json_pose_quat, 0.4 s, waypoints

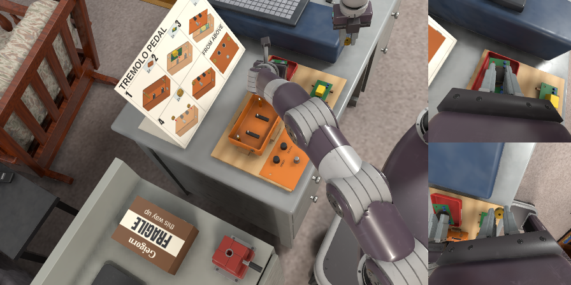R 370 -394 904, 0 0 -100, -90 -44 0, 20. L 545 -285 831, 15 -71 -69, -98 -20 -1, 21. Base. Camera 186 362 1827, 37 -29 -88, -86 -48 -19
{"right": {"position": [0.370, -0.394, 0.904], "rotation": [0.001, -0.850, 0.528, -0.002], "gripper": 0.020}, "left": {"position": [0.545, -0.285, 0.831], "rotation": [0.245, 0.712, -0.583, 0.307], "gripper": 0.021}, "base": [0.000, 0.000, 0.000]}

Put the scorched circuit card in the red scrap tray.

{"right": {"rotation": [0.002, -0.850, 0.527, -0.003], "gripper": 0.000}, "left": {"position": [0.558, -0.284, 0.815], "gripper": 0.000}}
